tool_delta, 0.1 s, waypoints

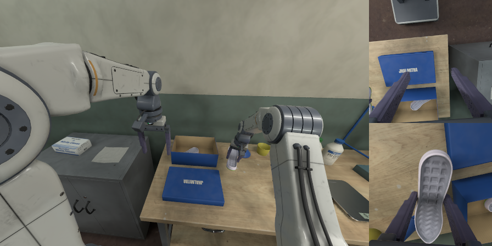R 290 542 540, -2 98 18, -92 -9 37, 50. L -104 314 352, 0 100 0, -100 0 9, 80. Camera 1556, 0 49 87, 100 0 0

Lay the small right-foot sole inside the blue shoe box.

R487535489499499509495 L500500500
